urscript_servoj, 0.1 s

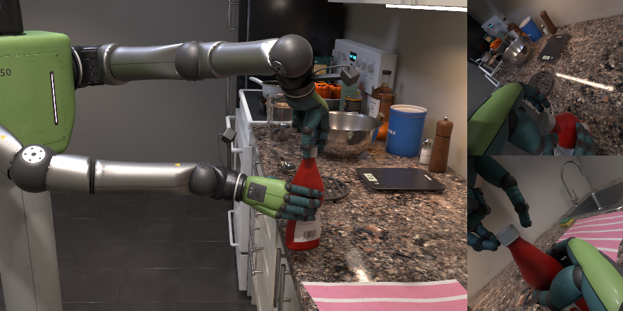R joints 64 -18 -75 40 -24 -24 157, 704 313 122, 34 90 -28, 94 -31 14, 43, tips 13 17 124, 22 75 125, 4 74 125, -12 72 122, -27 88 110. L joints 97 11 -87 27 54 -114 109, 705 313 223, 0 0 -100, 23 -97 0, 44, tips 15 -18 124, 24 -76 125, 7 -76 125, -10 -40 66, -21 -39 59. Camera 1197 -465 510, -64 70 -32, 73 68 3
servoj([1.1153, -0.3166, -1.3094, 0.7030, -0.4254, -0.4216, 2.7485]) # right
rq_move(142) # right
set_thumb([0.013, 0.017, 0.124]) # right
set_index([0.022, 0.075, 0.125]) # right
set_middle([0.004, 0.074, 0.125]) # right
set_ring([-0.012, 0.072, 0.122]) # right
set_little([-0.027, 0.088, 0.110]) # right
servoj([1.6950, 0.1998, -1.5123, 0.4668, 0.9338, -1.9856, 1.8961]) # left
rq_move(139) # left
set_thumb([0.015, -0.018, 0.124]) # left
set_index([0.024, -0.076, 0.125]) # left
set_middle([0.007, -0.076, 0.125]) # left
set_ring([-0.010, -0.040, 0.066]) # left
set_little([-0.021, -0.039, 0.059]) # left

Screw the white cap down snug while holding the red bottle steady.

servoj([1.1121, -0.3217, -1.3084, 0.6923, -0.4412, -0.4190, 2.7559]) # right
rq_move(182) # right
set_thumb([0.013, 0.051, 0.114]) # right
set_index([0.021, 0.058, 0.120]) # right
set_middle([0.005, 0.062, 0.122]) # right
set_ring([-0.012, 0.066, 0.121]) # right
servoj([1.6931, 0.2268, -1.5061, 0.5170, 0.9376, -2.0009, 1.9130]) # left
rq_move(162) # left
set_thumb([0.015, -0.021, 0.124]) # left
set_index([0.024, -0.072, 0.125]) # left
set_middle([0.007, -0.072, 0.125]) # left
